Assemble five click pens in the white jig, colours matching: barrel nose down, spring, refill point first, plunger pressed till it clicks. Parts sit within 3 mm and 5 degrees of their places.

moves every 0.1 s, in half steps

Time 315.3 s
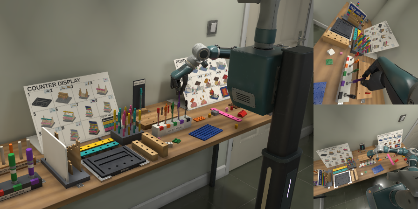C522 R534652661501600505404503473000t514535625i516552626m507544572r490541564l478539557e635609688

hold
hold
R503510498500500503500
R505522497501500504500
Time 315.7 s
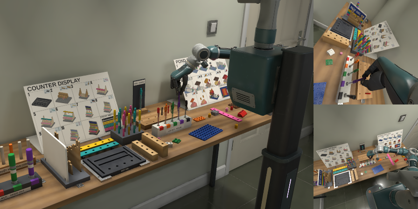C522 R535653661500600505404502473000t514535625i516552626m507544572r490541564l478539557e636609688

R508530497502500506500
R505528497502500506500
R505528497502500503500
R505524497502500503500
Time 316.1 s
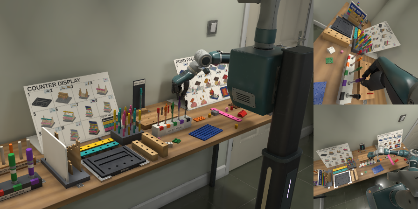C522 R536659661497600506404498473000t514535625i516552626m507544572r490541564l478539557e639613687

R505514497
hold
hold
hold
